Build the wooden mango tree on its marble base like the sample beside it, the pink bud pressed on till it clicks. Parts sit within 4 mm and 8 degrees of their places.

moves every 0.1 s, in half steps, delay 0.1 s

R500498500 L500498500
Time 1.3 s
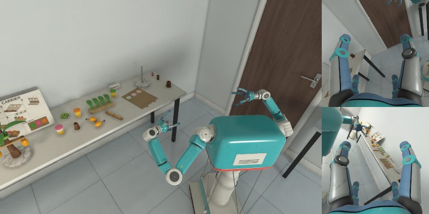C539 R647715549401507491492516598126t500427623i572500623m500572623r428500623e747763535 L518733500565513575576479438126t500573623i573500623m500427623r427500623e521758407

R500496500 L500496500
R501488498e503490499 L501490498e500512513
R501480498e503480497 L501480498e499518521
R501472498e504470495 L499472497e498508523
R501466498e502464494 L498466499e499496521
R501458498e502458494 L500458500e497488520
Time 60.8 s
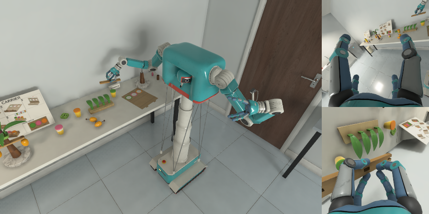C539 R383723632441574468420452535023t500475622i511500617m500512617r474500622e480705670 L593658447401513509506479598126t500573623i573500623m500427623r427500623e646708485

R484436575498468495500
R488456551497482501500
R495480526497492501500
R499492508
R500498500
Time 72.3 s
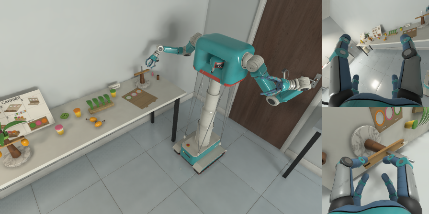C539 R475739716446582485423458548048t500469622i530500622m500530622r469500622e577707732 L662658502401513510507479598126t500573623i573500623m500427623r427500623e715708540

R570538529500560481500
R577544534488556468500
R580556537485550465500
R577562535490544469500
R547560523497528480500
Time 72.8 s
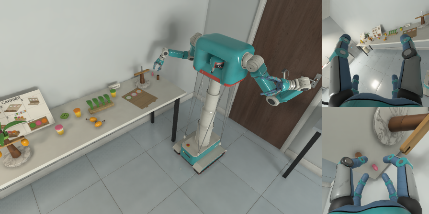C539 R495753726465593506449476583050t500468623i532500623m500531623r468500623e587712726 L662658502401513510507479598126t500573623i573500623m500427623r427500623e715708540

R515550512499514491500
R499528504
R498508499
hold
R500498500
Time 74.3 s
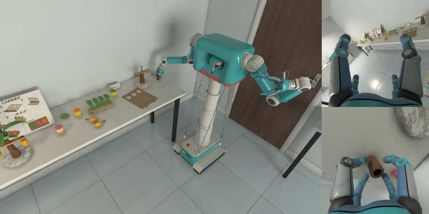C539 R495778729472596508456479587050t500468623i532500623m500531623r468500623e582717719 L662658502401513510507479597126t500573623i573500623m500427623r427500623e715708540

hold
hold
Rt500505500i495500500m500496500r504500500
Rm500495500r505500500
Rt500505500i495500500m500495500r505500500
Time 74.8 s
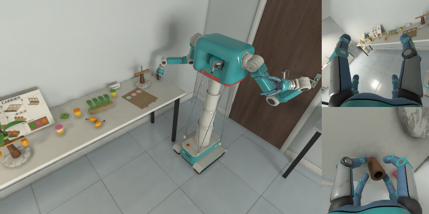C539 R495778729472596508456479587048t500469623i531500623m500531623r469500623e582717719 L662658502401513510507479597126t500573623i573500623m500427623r427500623e715708540

Rt500505500i495500500m500495500r505500500
Rt500505500i495500500m500495500r505500500
Rt500505500i495500500m500495500r505500500
Rt500505500i494500500m500495500r505500500
Rt500505500i494500500m500495500r505500500
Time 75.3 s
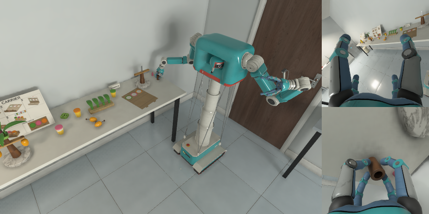C539 R495778729472596508456479587031t500478623i523500623m500523623r477500623e582717719 L662658502401513510507479597126t500573623i573500623m500427623r427500623e715708540

Rt500506500i494500500m500495500r505500500
Rt500502499i497500499m500497499r502500499
Rt500505497i492500496m500492496r507500496
Rt500508495i488500493m500486493r512500494
Rt500510495i486500493m500485493r514500493
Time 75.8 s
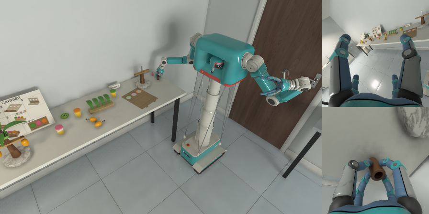C539 R495778729472596508456479587027t500481623i519500623m500521623r479500623e582717719 L662658502401513510507479597126t500573623i573500623m500427623r427500623e715708540

Ri487500494m500487494r514500494
Ri488500495
hold
hold
R500486500
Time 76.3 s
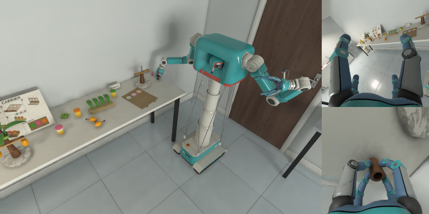C539 R495778729472596508456479587025t500481623i519500623m500520623r480500623e582717719 L662658502401513510507479597126t500573623i573500623m500427623r427500623e715708540

R500472500
R498452499500498500500
R493432495502496501500
R486408491505488504500
R479394488510480508500
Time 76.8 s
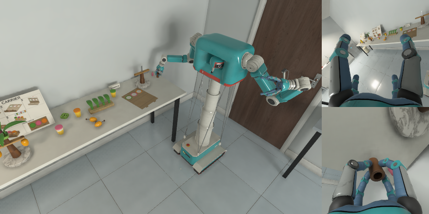C539 R494766728471595509454478586025t500481623i519500623m500520623r480500623e582714724 L662658502401513510507479598126t500573623i573500623m500427623r427500623e715708540

R476390485521478518500
R474390482529476527500
R473390480532474528500e505474529
R471390481532470524500
R463396478521466507500
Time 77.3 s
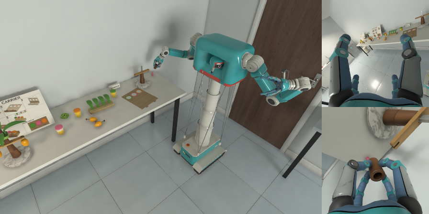C539 R487736724449584521443449565025t500481623i519500623m500520623r480500623e582707732 L662658502401513510507479597126t500573623i573500623m500427623r427500623e715708540

R454402475509464486500
R444418472497464471500
R437434467488464462500
R429450462482464460500
R420460457480466461500
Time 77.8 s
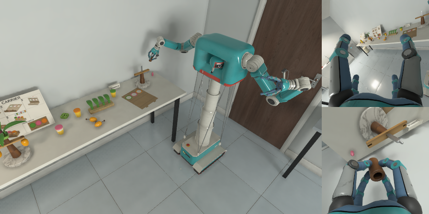C539 R473714716462592505416463540025t500481623i519500623m500520623r480500623e552691738 L662658502401513510507479597126t500573623i573500623m500427623r427500623e715708540

R409470451483468471500
R410480449487472483500
R439504464494484492500
R470524483499492497500
R491522497
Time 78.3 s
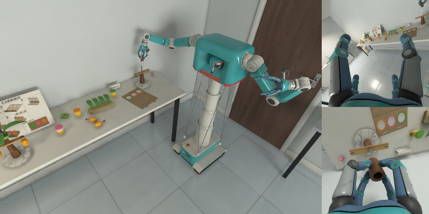C539 R454711704482598488404485522025t500481623i519500623m500520623r480500623e529683729 L661658502401513510507479597126t500573623i573500623m500427623r427500623e715708540

R500508500499500502500
hold
R500498500
Rt500508496i489500495m499488495r512500495
R501506503t500507497i491500496m499490496r510500496
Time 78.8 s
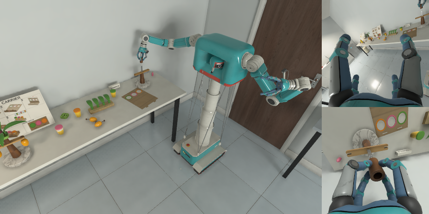C539 R453713704481598488404484521025t500481623i519500623m500520623r480500623e529683728 L661658502401513510507479597126t500573623i573500623m500427623r427500623e715708540

R502514501t500506498i492500497m499491497r509500497
R502518501498500499500i493500497m499492497r508500497
R500518500t500505498i494500498m499493498
R500520500m499493498r507500498
R500524500m499493498
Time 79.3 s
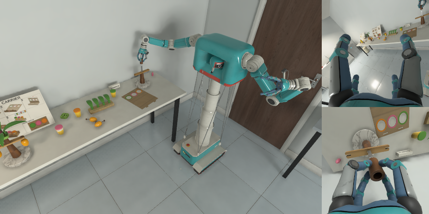C539 R453718704482597487403485521026t500481623i519500623m500520623r480500623e530686728 L661658502401513510507479597126t500573623i573500623m500427623r427500623e715708540

R502526501i494500498m499493497
R500526500m499493497
R500532500i495500498m499493497
R500538500t500504498m499494497r506500497
R499542502m499494498
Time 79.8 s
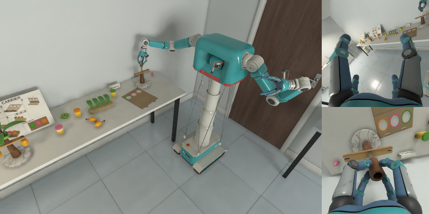C539 R453726704482597487403485521026t500481623i519500623m500521623r480500623e532689727 L661658502401513510507479597126t500573623i573500623m500427623r427500623e715708540

R500542500m499494498
R500542500m499494498
R500540500m499494498
R501530498
R502518501
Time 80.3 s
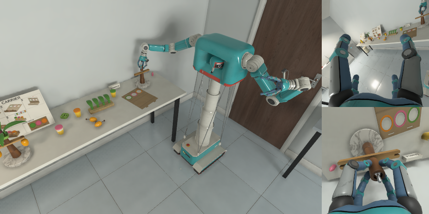C539 R453738704482597487403485521026t500481623i519500623m500521623r480500623e533694725 L661658502401513510507479597126t500573623i573500623m500427623r427500623e715708540

R502508501
hold
R500498500
hold
Rt500503499i496500499m499495499r505500499
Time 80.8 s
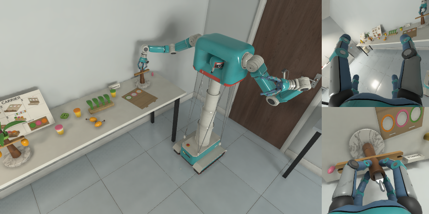C539 R453740704482597487404485521026t500481623i519500623m500521623r480500623e534694725 L661658502401513510507479597126t500573623i573500623m500427623r427500623e715708540

Rt500501500i499500500m500498500r502500500
Rt500499500i501500500m500501500r499500500
Rt500498500i502500500m500502500r498500500
Rt500497500i503500500m500503500r497500500
Rt500495500i504500500m500504500r496500500
Rt500491500i509500500m500508500r492500500
